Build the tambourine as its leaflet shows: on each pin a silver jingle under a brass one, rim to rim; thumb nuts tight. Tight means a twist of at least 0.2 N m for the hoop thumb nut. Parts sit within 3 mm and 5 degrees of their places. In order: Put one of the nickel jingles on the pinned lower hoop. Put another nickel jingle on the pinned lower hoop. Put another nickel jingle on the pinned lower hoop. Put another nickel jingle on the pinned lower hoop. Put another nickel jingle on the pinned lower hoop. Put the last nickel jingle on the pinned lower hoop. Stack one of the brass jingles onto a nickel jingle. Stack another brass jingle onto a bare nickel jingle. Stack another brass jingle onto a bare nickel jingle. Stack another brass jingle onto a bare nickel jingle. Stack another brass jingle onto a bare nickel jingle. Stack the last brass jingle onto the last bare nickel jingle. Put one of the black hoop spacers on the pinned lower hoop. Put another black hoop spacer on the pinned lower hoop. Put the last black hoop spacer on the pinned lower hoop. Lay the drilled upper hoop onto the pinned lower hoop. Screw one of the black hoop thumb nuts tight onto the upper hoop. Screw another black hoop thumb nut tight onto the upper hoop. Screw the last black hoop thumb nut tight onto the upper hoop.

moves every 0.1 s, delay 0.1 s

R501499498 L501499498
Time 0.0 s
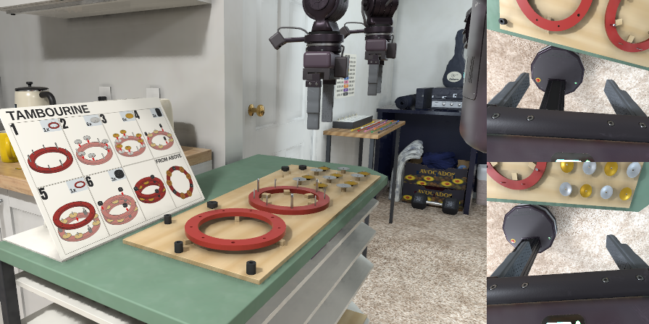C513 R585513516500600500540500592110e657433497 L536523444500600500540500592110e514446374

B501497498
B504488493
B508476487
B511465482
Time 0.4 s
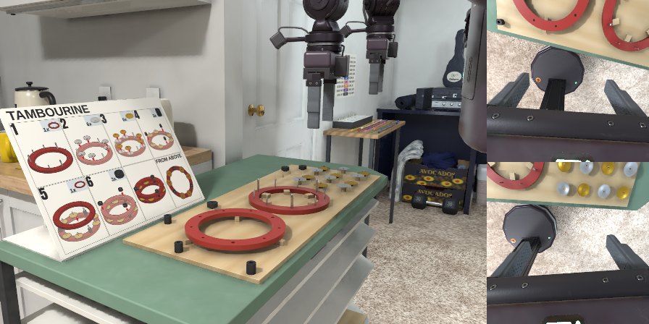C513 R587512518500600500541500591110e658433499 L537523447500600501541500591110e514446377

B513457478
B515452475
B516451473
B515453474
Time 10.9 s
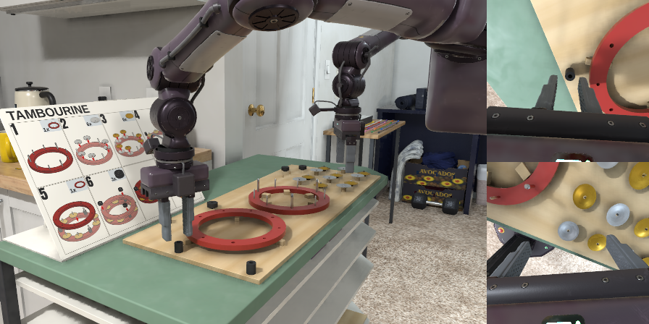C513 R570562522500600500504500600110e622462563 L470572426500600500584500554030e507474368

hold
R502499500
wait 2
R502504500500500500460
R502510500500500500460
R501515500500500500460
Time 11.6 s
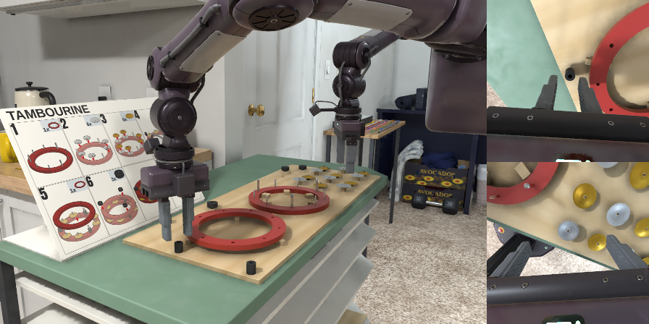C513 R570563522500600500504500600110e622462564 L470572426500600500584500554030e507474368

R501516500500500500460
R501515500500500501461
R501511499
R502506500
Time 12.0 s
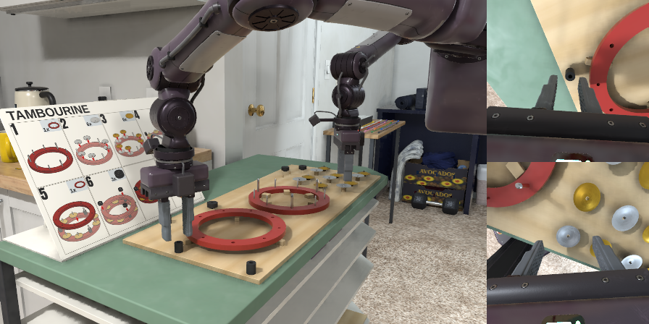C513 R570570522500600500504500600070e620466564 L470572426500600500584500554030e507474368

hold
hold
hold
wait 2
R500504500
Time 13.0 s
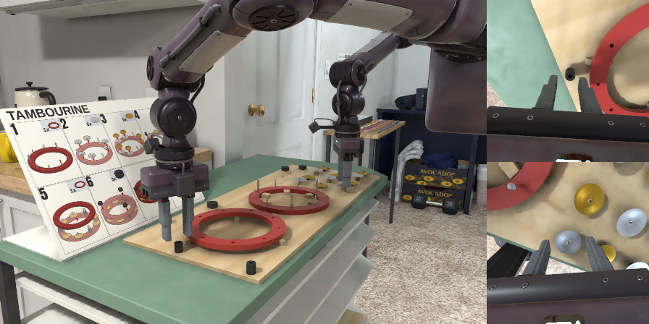C513 R570575522500600500504500600051e619470564 L470572426500600500584500554030e507474368

R501501500
hold
R501499500500500500482
hold
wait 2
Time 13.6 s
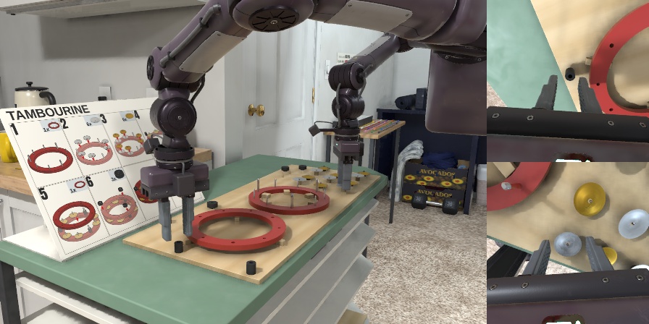C513 R570576522500600500504500600051e620471564 L470572426500600500584500554030e507474368

hold
hold
R501499500
R501493500
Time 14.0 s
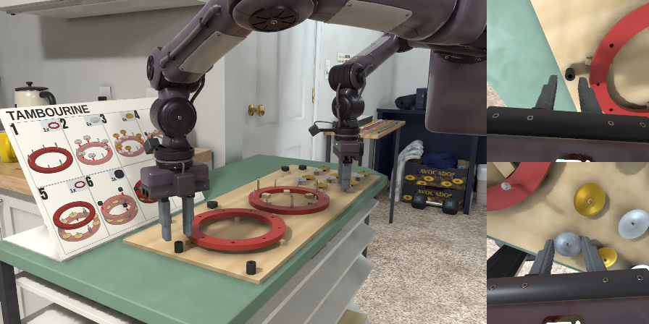C513 R570576522500600500504500600039e620471564 L470572426500600500584500554030e507474368

R500484499
R495472499500500500490
R488466500
R473476499
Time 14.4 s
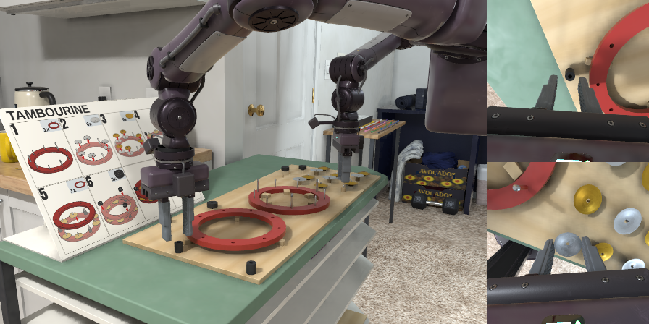C513 R569569522500600500504500600039e621468564 L470572426500600500584500554030e507474368

R458491499e465492488
R451499498e458496484
R450500498e460501483
R452500498e462503481
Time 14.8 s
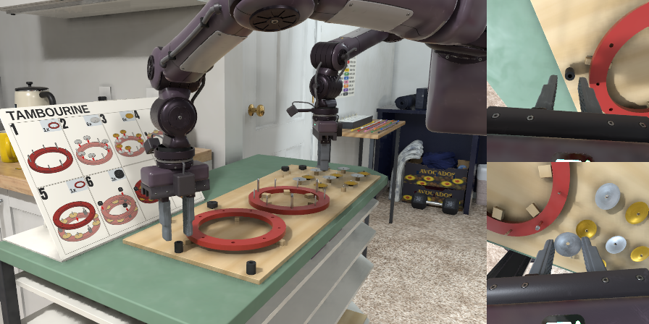C513 R552563522500600500504500600039e608464560 L470572426500600500584500554030e507474368

R453499499e463503478
R456502499e466503477
R460505499
R474510500
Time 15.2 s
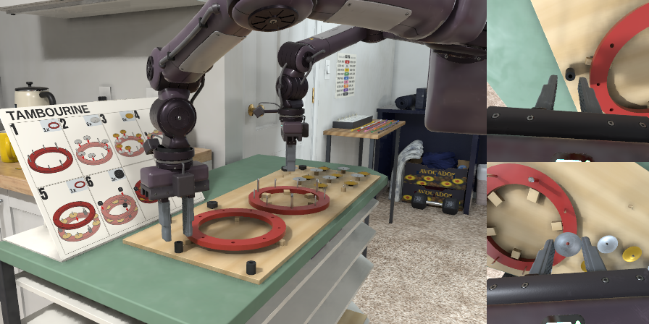C513 R530563521501600500504500600039e592465551 L470572426500600500584500554030e507474368

R489512500
R498507501
R502502501
hold
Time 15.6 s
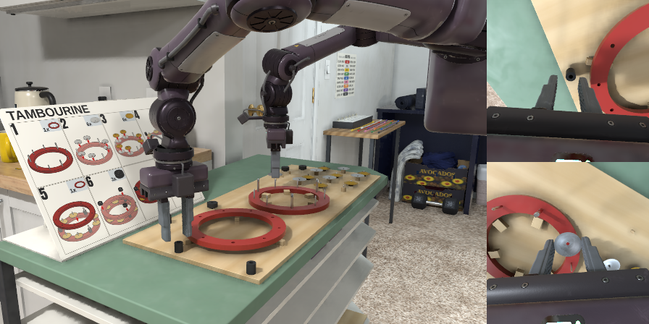C513 R523568521500600500504500600039e587468546 L470572426500600500584500554030e507474368

hold
R501502500
R501505501
R502510501
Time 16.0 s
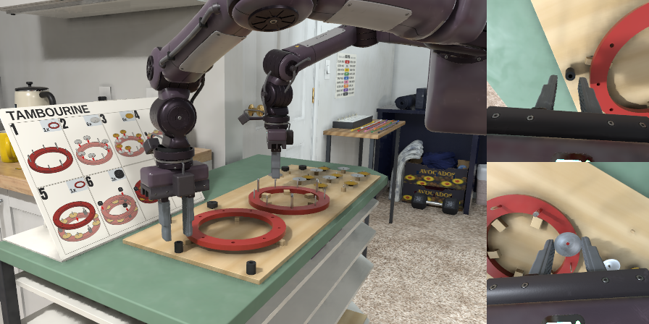C513 R523568521500600500504500600039e587469546 L470572426500600500584500554030e507474368

R502513500
R502514500
R501513500
R501508500
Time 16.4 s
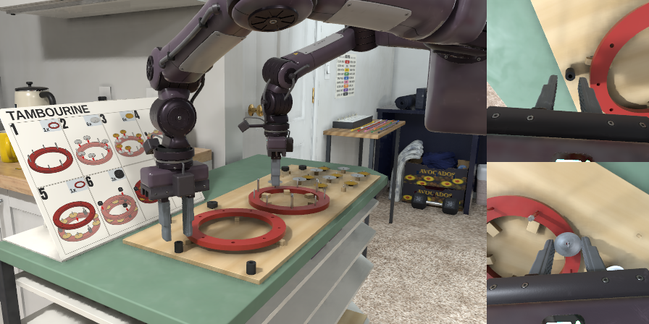C513 R523574522500600500504500600039e586472546 L470572426500600500584500554030e507474368

hold
hold
R502499501
R502499501500500500514
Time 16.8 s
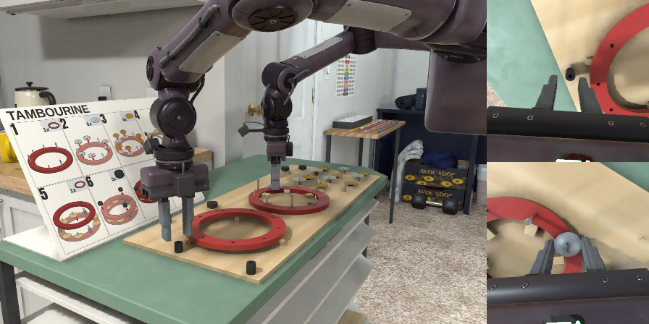C513 R523576522500600500504500600039e585473546 L470572426500600500584500554030e507474368

R502499500500500500512
hold
R501499500
R501498501
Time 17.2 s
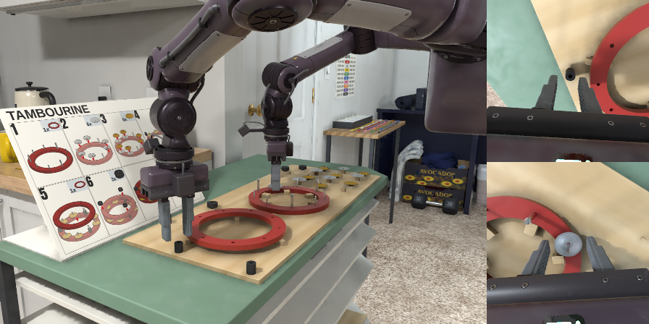C513 R523576522500600500504500600053e585473546 L470572426500600500584500554030e507474368

R502490500
R503481501
R509472507e510482506
R517467515
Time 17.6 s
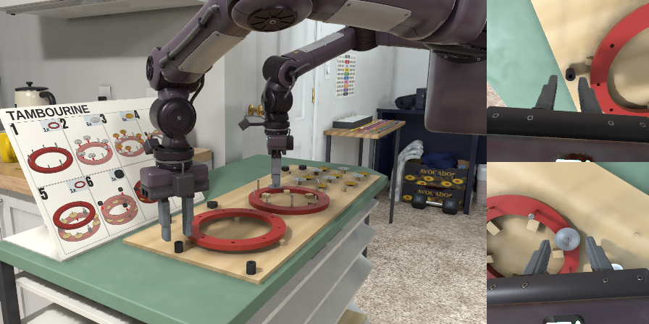C513 R523570522500600500504500600051e586471547 L470572426500600500584500554030e507474368

R528478526
R537494534
R536507534
R530514528e524503514
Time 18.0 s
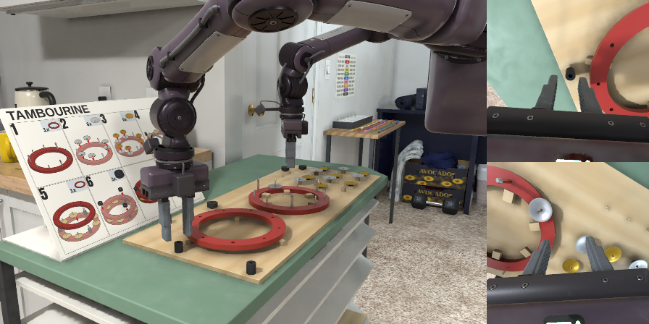C513 R536563534500600500504500600051e599465555 L470572426500600500584500554030e507474368

R518518516
R507518505
R502512500500501500500
R501503500
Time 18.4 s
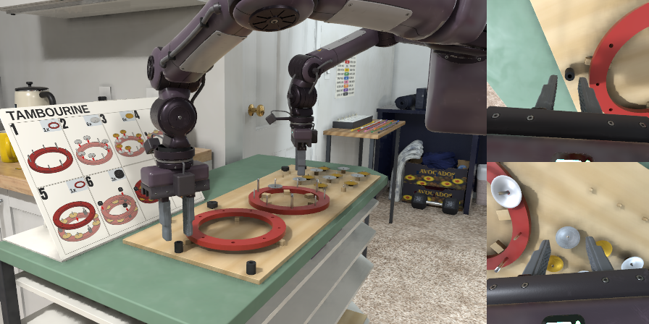C513 R542571540500600500504500600051e606468559 L470572426500600500584500554030e507474368

hold
hold
hold
R501504500
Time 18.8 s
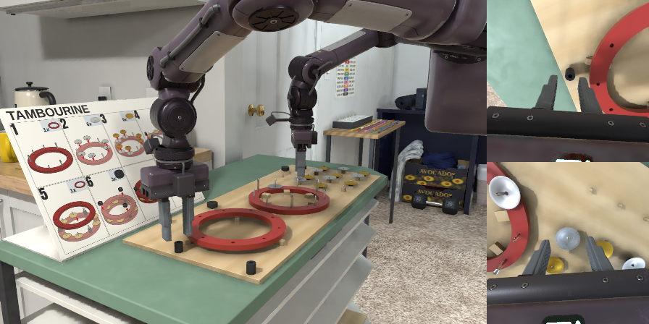C513 R542571540500600500505500600051e606468559 L470572426500600500584500554030e507474368

R501509500
R501511500
R501509500
R502505500
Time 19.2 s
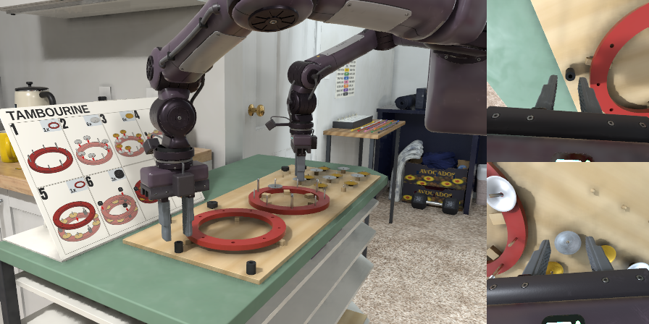C513 R542575540500600500505500600051e605470559 L470572426500600500584500554030e507474368

hold
R501499500
R501499500500500500482
hold
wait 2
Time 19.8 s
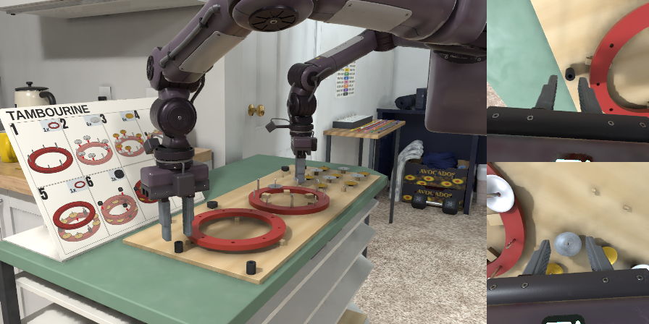C513 R542576540500600500505500600051e605471559 L470572426500600500584500554030e507474368

hold
hold
R501498500
R501490500
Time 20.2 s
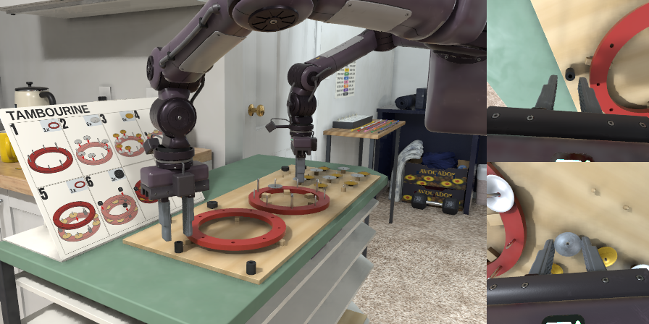C513 R542576540500600500505500600039e605471559 L470572426500600500584500554030e507474368

R501481498500500500490
R500472489
R497468478e494483494
R494480464
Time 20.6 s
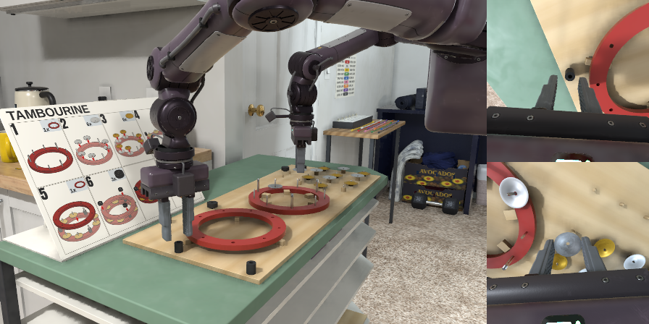C513 R542567537500600500505500600039e606467559 L470572426500600500584500554030e507474368

R492497456
R494509466
R498514483
R500510495
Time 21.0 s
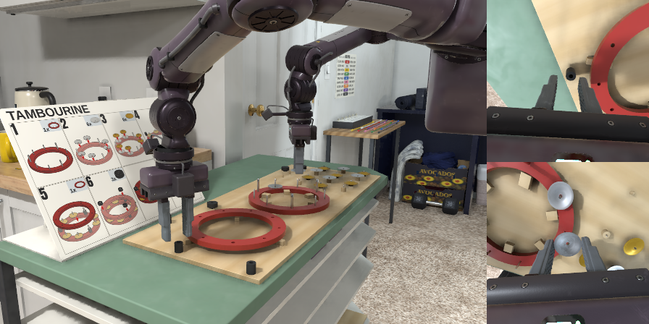C513 R538566522501600500505500600039e598466555 L470572426500600500584500554030e507474368

hold
hold
hold
R501501500
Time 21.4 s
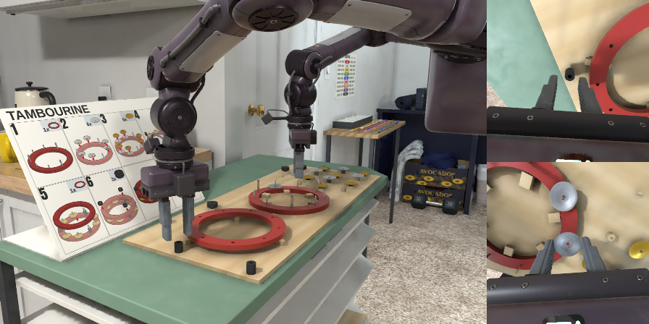C513 R538568521500600500505500600039e597468554 L470572426500600500584500554030e507474368

R501505500
R501510500
R501513501
R502514501
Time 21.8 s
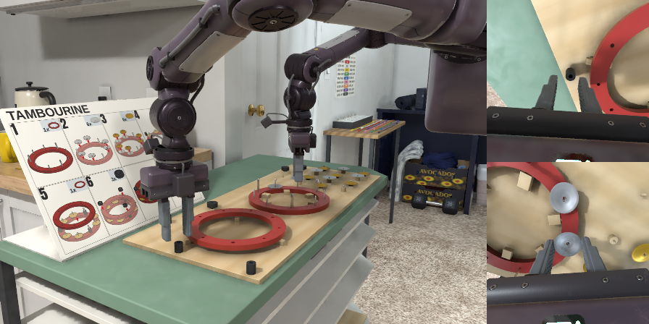C513 R538571521500600500505500600039e596469554 L470572426500600500584500554030e507474368

R502513500
R502508500e495503497
R501502500
hold
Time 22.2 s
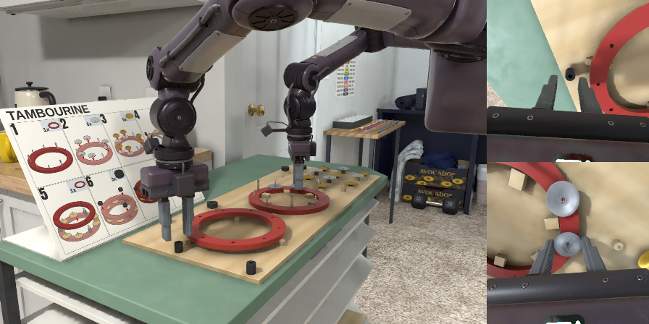C513 R538576521500600500505500600039e595472554 L470572426500600500584500554030e507474368

hold
R501499500500500500514
R501499500500500500512
hold
hold
